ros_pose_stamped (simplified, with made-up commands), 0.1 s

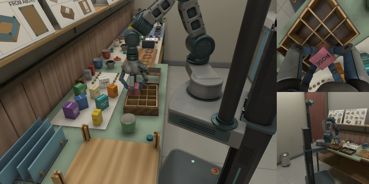R 411 53 89, 1 -1 -100, 88 47 1, 50, tips 0 -36 157, 37 0 157, 0 34 156, -37 0 157. Base. Camera -85 760 600, 47 -70 -54, -84 -54 -2
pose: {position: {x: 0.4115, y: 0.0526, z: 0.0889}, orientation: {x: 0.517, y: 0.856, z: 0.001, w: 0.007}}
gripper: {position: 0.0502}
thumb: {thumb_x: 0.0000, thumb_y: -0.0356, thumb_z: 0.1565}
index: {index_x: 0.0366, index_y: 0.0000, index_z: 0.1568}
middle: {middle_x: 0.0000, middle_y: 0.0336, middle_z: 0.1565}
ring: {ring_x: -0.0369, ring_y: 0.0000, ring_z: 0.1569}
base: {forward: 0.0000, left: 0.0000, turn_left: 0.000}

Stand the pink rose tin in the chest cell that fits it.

pose: {position: {x: 0.4104, y: 0.0517, z: 0.0791}, orientation: {x: 0.517, y: 0.856, z: 0.003, w: 0.008}}
gripper: {position: 0.0352}
thumb: {thumb_x: 0.0000, thumb_y: -0.0296, thumb_z: 0.1543}
index: {index_x: 0.0236, index_y: -0.0020, index_z: 0.1528}
middle: {middle_x: 0.0000, middle_y: 0.0240, middle_z: 0.1531}
ring: {ring_x: -0.0229, ring_y: -0.0020, ring_z: 0.1520}
